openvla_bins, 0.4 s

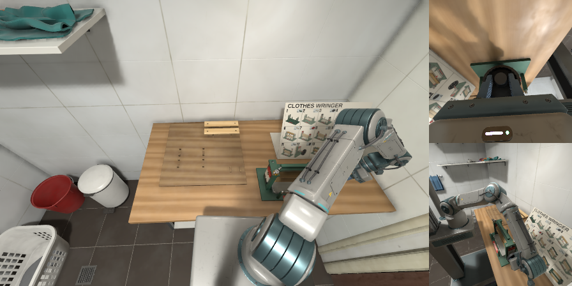R 553 156 793, -60 50 62, 1 78 -62, 35. Base. Camera 1568, 0 -62 -78

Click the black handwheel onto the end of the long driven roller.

137 122 119 128 128 128 82 128 128 128
